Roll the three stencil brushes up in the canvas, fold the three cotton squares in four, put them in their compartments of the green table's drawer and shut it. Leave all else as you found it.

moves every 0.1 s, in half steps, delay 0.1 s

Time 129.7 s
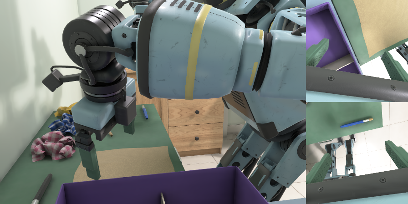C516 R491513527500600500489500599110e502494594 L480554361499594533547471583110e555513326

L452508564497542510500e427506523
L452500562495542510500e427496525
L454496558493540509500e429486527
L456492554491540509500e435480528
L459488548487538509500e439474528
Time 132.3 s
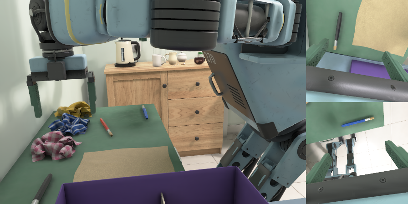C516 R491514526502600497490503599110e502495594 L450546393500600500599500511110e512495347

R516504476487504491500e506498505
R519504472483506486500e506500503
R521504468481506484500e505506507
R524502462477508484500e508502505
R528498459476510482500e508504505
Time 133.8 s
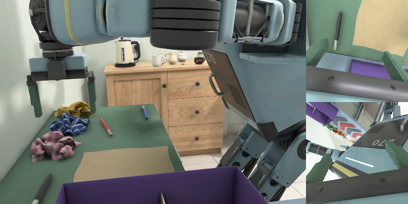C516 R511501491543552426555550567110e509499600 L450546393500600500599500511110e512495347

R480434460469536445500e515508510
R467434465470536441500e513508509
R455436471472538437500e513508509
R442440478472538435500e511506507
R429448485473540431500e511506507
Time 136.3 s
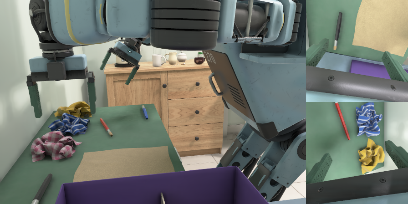C516 R465551515457585470416450478110e515506603 L450546393500600500599500511110e512495347

R562544542520516460500
R559536538518514464500
R555528534517510470500
R549520531517508474500
R544514526514508477500
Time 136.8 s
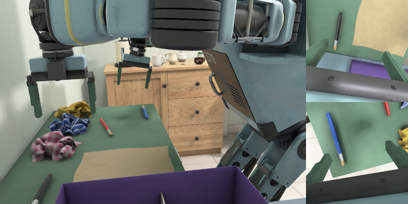C516 R480561525483598488403481484110e515507603 L450546393500600500599500511110e512495347

R536510522512506481500
R528508517510504485500
R519506514507504491500
R513502509505502494500
R506500505502500496500
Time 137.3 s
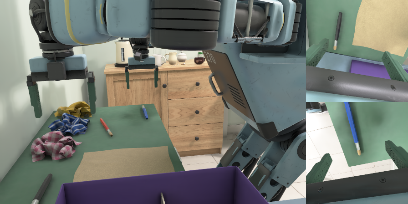C516 R489563531499600499401499489110e515507603 L450546393500600500599500511110e512495347

R502500500
hold
hold
hold
R501516494500500500484e492498495 L483532490500502500484
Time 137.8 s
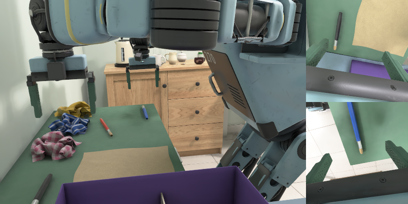C516 R490563531500600500401500489110e515507603 L450546393500600500599500511110e512495347

R499530488500500500467 L466564481500502500467
R497534486 L458578476
R499534488500498500471 L458574476500500502473
R503536488 L462574476
R501534488500498500481 L462574476500502502481
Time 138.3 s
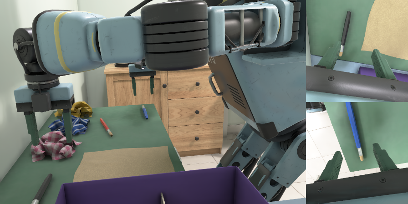C516 R490571528500600500401500488060e512509601 L441563388500600500599500511060e509502350

R499534486 L460574476
R501540488 L462576476e479530530
R501564492 L477586486498500500500e485534529
R500584498500500502500 L492590497e489540525
R502568500 L500570502
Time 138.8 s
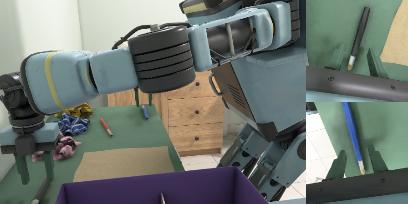C516 R490585525501600500401501487044e509515598 L433585383501600500600499509044e504511358

R500536502 L500536500
R500514502 L500512498
L500506500
hold
hold
R500504500 L500502500
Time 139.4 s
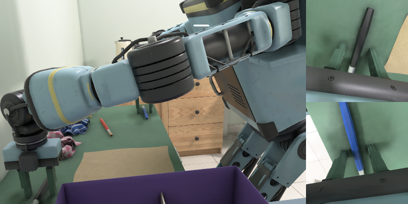C516 R490591525500600499401499487044e509519597 L433591383500600500600500510044e504516360

R500498500502500498496 L498498500500500500496
L498496500
R500498500500500500496 L500496500500500500496
L500498500500500500496
R500498502500500500496
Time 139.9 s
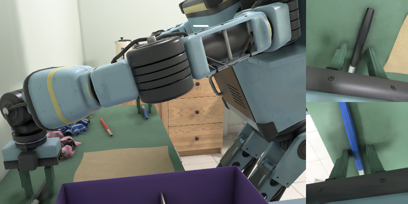C516 R490590525500600500401500487036e509519597 L433591383500600500600500509036e504516360

L500500500500500500496
R500498500500500500496
L500500500500500500496
R500500500500500500496 L500500500
L500500500500500500496
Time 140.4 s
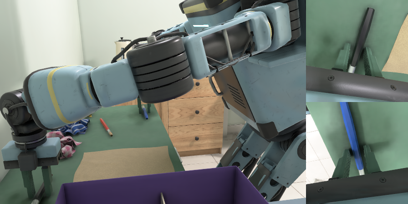C516 R490590525500600500401500487024e509519597 L433591383500600500600500510028e504516360

R500500500500500500496
L500500500500500500496
R500500500500500500496
L500500500500500500496
R500500500500500500496
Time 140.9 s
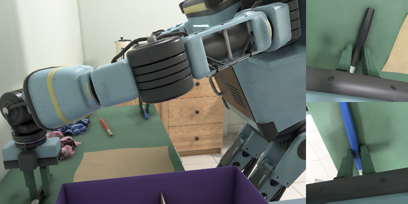C516 R490590525500600500401500487016e509519597 L433591383500600500600500510016e504516360

L500500500500500500496
R500500500500500500496
L500500500500500500496
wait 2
R498468496 L509466509
R495436491 L520438520
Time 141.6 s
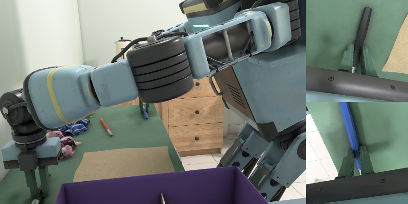C516 R490588525500600500401500487013e509518597 L433589384500600500600500509015e504515359

R495420491 L539450530
R495428491 L558484540e523486468
R497456494 L566500543500498500500e525492468
R498484498 L566500545e523496474
L568502545e520498478
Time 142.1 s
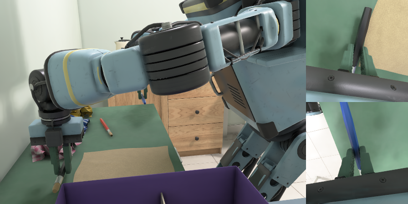C516 R489573523500600500401500487013e507513597 L446582393499600499599501510015e509511352

L566500545
L566500543
L564504542
L551524535
L538540526
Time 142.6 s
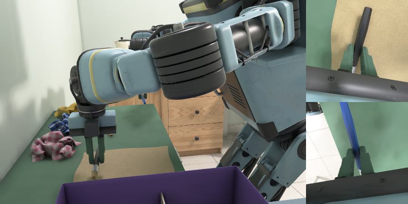C516 R489573523500600500401500487013e507513597 L464583405500600500599500510015e513511347

L519530514
L506510505500498500500
hold
hold
L498510500
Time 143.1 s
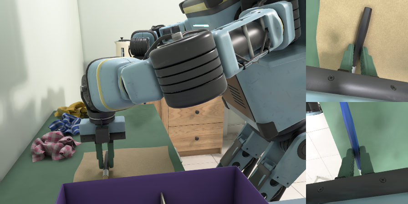C516 R489573523500600500401500487013e507513597 L468588407500600500599500511015e514514348

L498518500500500500515
hold
hold
L500500500
hold
hold
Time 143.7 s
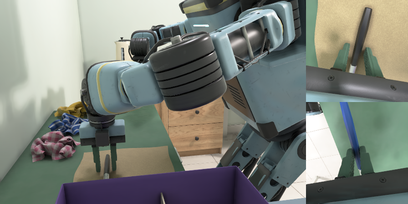C516 R489573523500600500401500487013e507513597 L467590407500600500599500511030e513515348

L500468500
L498438496500500500503
L481432470e510460483
L465444442500500500503
L455446427
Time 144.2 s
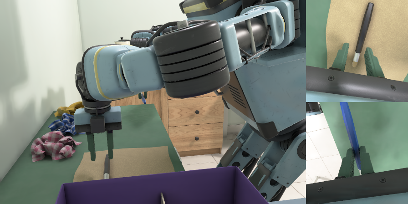C516 R489573523500600500401500487013e507512597 L465579403500600500599500511036e514510346

L455448427502500498504
L453444427
L458450434
R500500500 L474468457
hold
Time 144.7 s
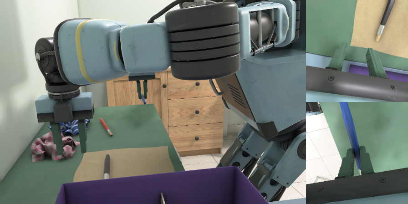C516 R489573523500600500401500487013e507512597 L453565384500600501599499511040e518503342

hold
hold
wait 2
L500500502
L499500506 B500502500
L501500510 B501504500
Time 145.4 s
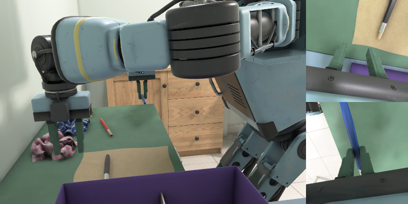C516 R489573523500600500401500487013e507512597 L453565384500600500599500511040e518503342

L503502510 B502506500
L503502512 B503507500
L502500518500502500500 B503509501
L502500522 B503510501
L504500524e491494507 B503511500
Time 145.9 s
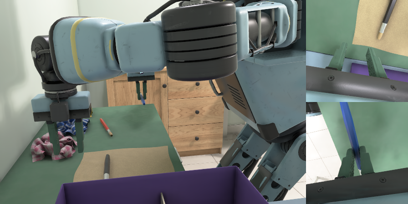C516 R488573520500600500401500487013e506512594 L453565384500600500599500511040e516503340

L506500525 B503512500
L505500527 B504513501
L505502529 B505514501
L505500531 B505515501
L505500533 B504515500
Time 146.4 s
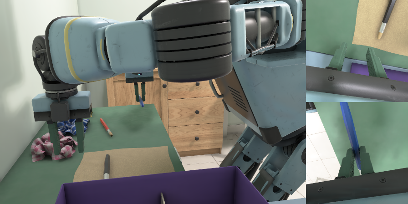C516 R486573513500600500401500487013e505512587 L453565384500600500599500511040e512503335

L507500533 B504515500
L506500535 B505515501
L505500533 B505516501
L503500532 B505516501
L505500531 B505515501
